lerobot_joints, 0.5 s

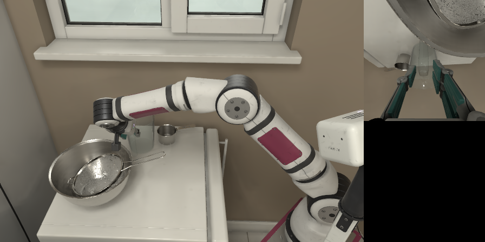R joints -30 41 9 69 -46 76 103, 935 244 147, 38 -48 -79, 78 62 0, 36. Torso joints 298. Camera 235 644 791, 59 -54 -60, -68 -73 0
{"j1.pos": -30.1, "j2.pos": 40.8, "j3.pos": 9.3, "j4.pos": 68.5, "j5.pos": -45.9, "j6.pos": 75.6, "j7.pos": 102.5, "grip.pos": 30, "t1.pos": 298.4}

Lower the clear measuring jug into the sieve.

{"j1.pos": -29.5, "j2.pos": 41.4, "j3.pos": 8.7, "j4.pos": 69.9, "j5.pos": -46.6, "j6.pos": 73.5, "j7.pos": 103.0, "grip.pos": 29, "t1.pos": 298.4}
